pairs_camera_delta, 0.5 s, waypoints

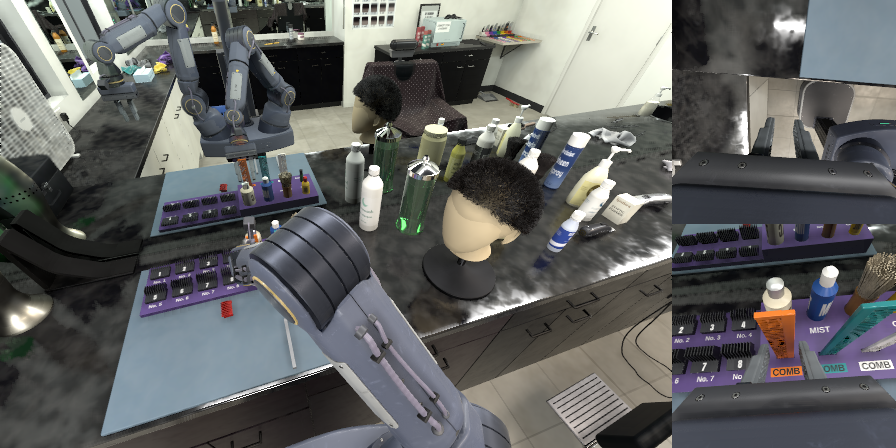R -212 94 768, -21 7 98, 95 -20 22, 39. L -485 276 350, 0 74 67, 96 -19 21, 25. Base. Camera 682, 0 -74 -67

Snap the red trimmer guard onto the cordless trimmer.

R: position x=+44 y=-2 z=-62 rotation rx=-4.8 ry=+0.7 rz=-0.9 | L: position x=+16 y=-9 z=+27 rotation rx=+0.9 ry=-6.0 rz=-5.0 | base forward=+0 left=+0 turn_left=+0.0
